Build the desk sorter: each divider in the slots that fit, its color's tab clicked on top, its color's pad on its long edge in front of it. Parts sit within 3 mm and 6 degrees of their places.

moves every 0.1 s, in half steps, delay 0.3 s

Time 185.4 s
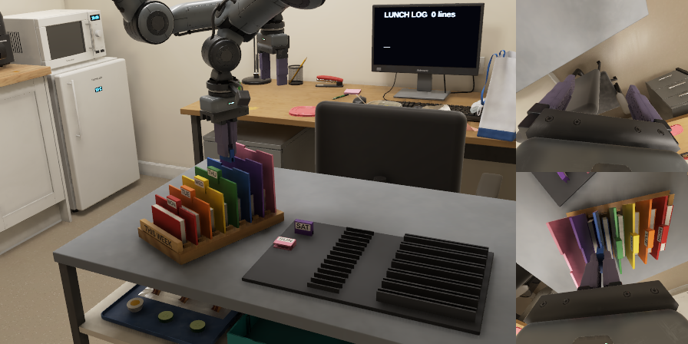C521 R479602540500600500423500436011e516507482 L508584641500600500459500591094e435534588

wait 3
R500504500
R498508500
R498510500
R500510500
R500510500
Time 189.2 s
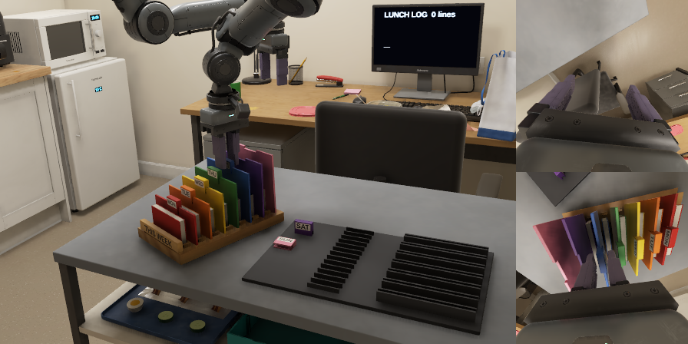C521 R478608540500600500423500436024e514510482 L508584641500600500459500591094e435534588

R557486468498484500500
R576500457498482500500
R588508451500480500500
R592514451500480500500
R590524453500480500500e524474451
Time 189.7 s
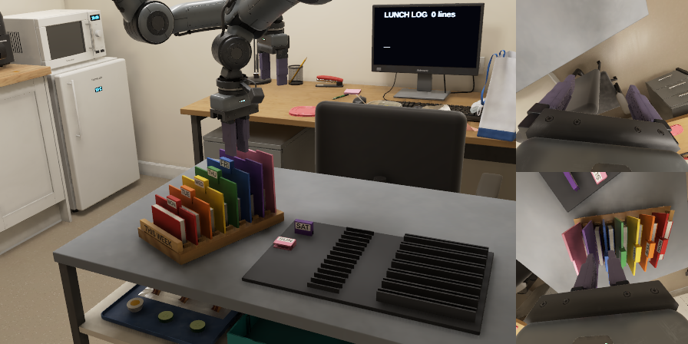C521 R486600536500600500429500430024e521504476 L508584641500600500459500591094e435534588

R582544461500480500500
R571562467500480500500
R549578474500480500500
R533584481500482498500
R518576491502488498500
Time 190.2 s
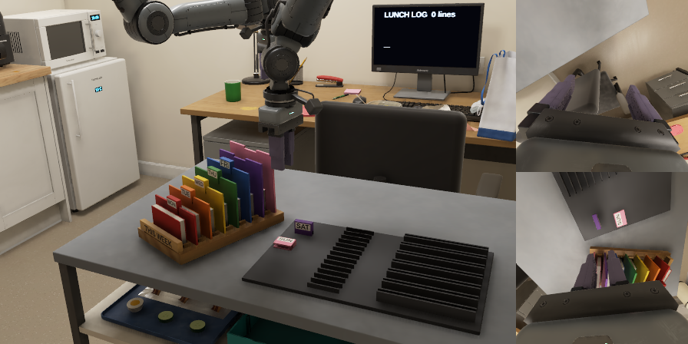C521 R510606523500600500444500417024e527498462 L508584641500600500459500591094e435534588

R508562496502494500500
R502544498
R500526500
R500510500
R502502500
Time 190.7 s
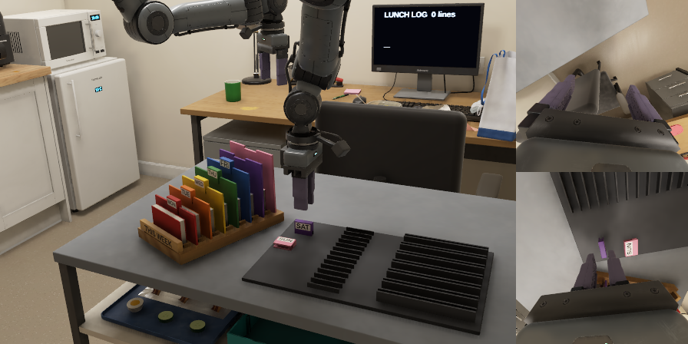C521 R519626519500600500455500411024e523506464 L508584641500600500459500591094e435534588

hold
hold
hold
R500508500
R500518500
R498526500
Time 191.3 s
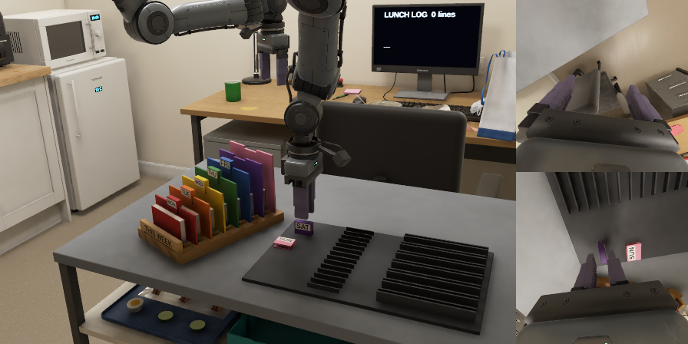C521 R519630519500600500455500411024e521508465 L508584641500600500459500591094e435534588

R498532498498502500476
R500528498
R500518500
hold
hold
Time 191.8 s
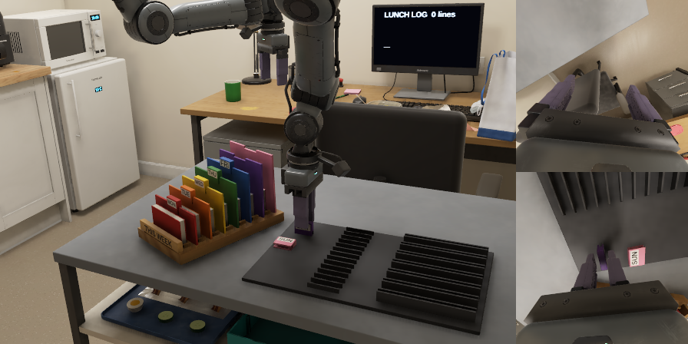C521 R519636519500600499454499411024e518511467 L508584641500600500459500591094e435534588

R500500500
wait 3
R500488500
R500474500e516480493
R498456502500502500500
R492438506500504500500
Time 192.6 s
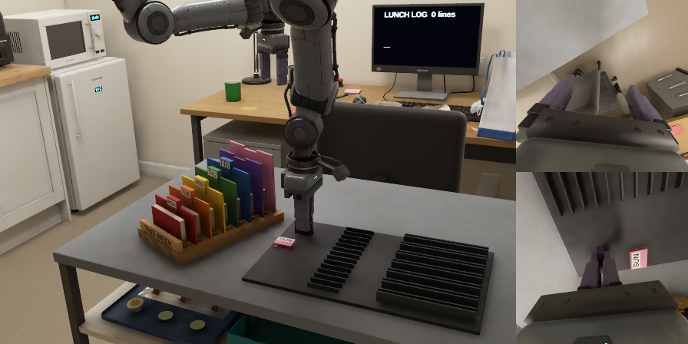C521 R519637519500600500454499411011e517513468 L508584641500600500459500591094e435534588

R478422511500510500500
R463414517500516500500
R453412518500518500500
R451412518500518500500e516472499
R453420520500518500500
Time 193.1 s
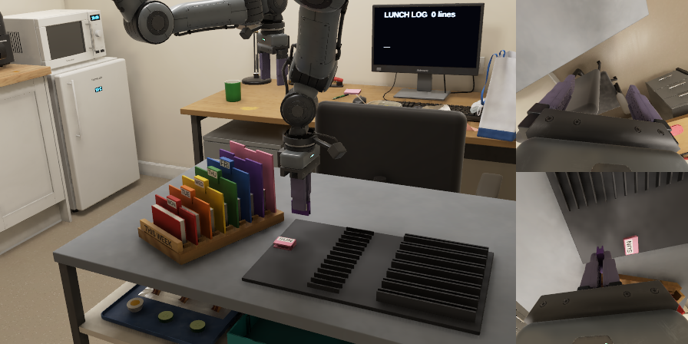C521 R516623520500600500451500413011e523505463 L508584641500600500459500591094e435534588

R455428528500518502500
R448446544498518502500
R442464560498518500500
R435482570500518500500
R439494568500516500500e473502583
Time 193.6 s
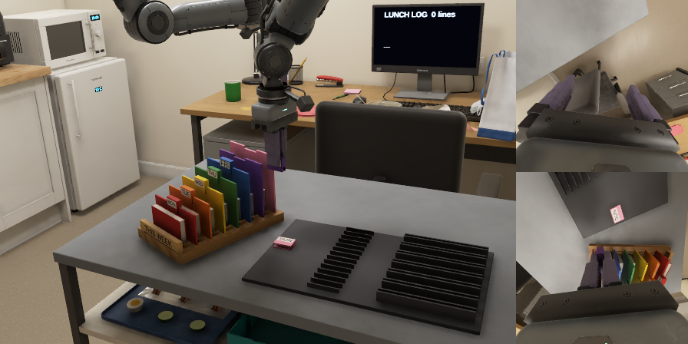C521 R504601526500600501437501423011e527499463 L508584641500600500459500591094e435534588

R450508558500514500500e475492577
R464516545500510500500e474502555
R477520525500506500500e479510529
R490518510
R498510504
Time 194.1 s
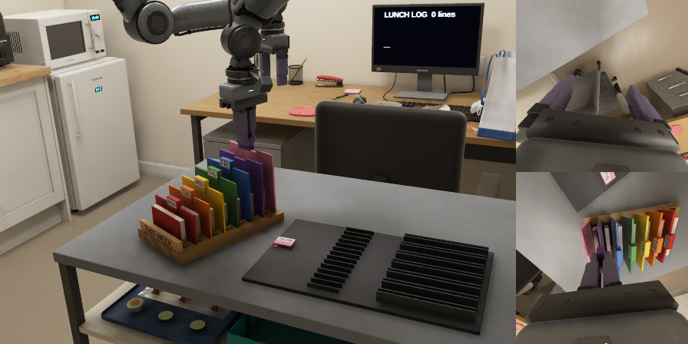C521 R488596543501600500425500434011e520500483 L508584641500600500459500591094e435534588

hold
hold
hold
hold
hold
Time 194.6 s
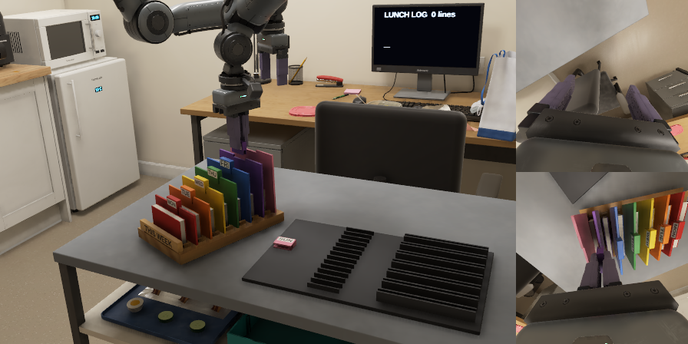C521 R485600546501600500424500436011e517502487 L508584641500600500459500591094e435534588

hold
R500502498
R502506498
R502510498
R500510498
R500510500
R500510500
R500510500
R500510500
